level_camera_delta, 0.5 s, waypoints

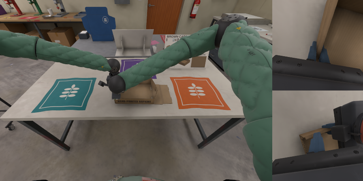R -135 505 480, -23 81 54, 2 -55 84, 0. L -139 557 551, 0 100 0, 100 0 -2, 8. Base. Head 0 45. Camera 587, 0 71 70, 100 0 0

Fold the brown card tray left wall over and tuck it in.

R500508500499500500500 L500504500500500500498 B500500500 E500499
